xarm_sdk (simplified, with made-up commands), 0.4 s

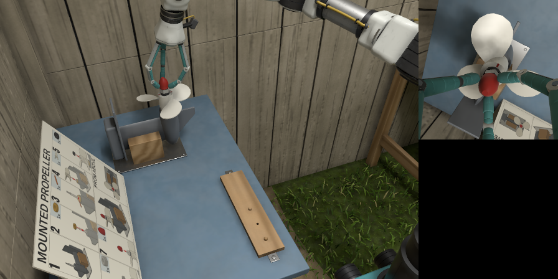R 591 -577 1016, 20 -14 -97, 10 99 -13, 28, tips 0 -20 199, 18 10 199, -18 11 200. Base. Camera 729 330 1583, -21 -72 -66, -95 32 -5
arm.set_servo_cartesian([590.5, -576.7, 1016.2, -172.6, 12.0, 175.6])
arm.set_gripper_position(138)
arm.move_thumb(0.0, -20.2, 199.1)
arm.move_index(18.0, 10.4, 199.3)
arm.move_middle(-17.8, 10.5, 199.5)
base.move(0.0, 0.0, 0.0)

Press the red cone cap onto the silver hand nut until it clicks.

arm.set_servo_cartesian([590.4, -577.2, 1020.6, -174.4, 8.6, 175.3])
arm.set_gripper_position(164)
arm.move_thumb(0.0, -22.2, 199.1)
arm.move_index(19.9, 11.5, 199.3)
arm.move_middle(-20.2, 11.7, 199.5)
base.move(0.0, -0.1, 0.0)
